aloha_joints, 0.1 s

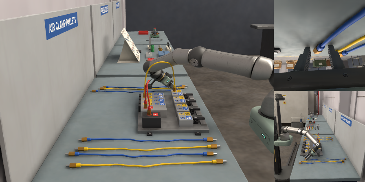R joints 35 79 -24 36 -19 87 -61, 419 -550 16, -69 -27 -67, 36 -93 0, 37. Torso joints 485. Base. Camera 587 1189 552, 3 -95 -30, -100 -3 -2
[0.619, 1.384, -0.417, 0.635, -0.339, 1.524, -1.070, 0.33, 0.485, 0.000, 0.000, 0.000]

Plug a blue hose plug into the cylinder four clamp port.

[0.621, 1.385, -0.416, 0.630, -0.338, 1.529, -1.075, 0.33, 0.485, 0.000, 0.000, 0.000]
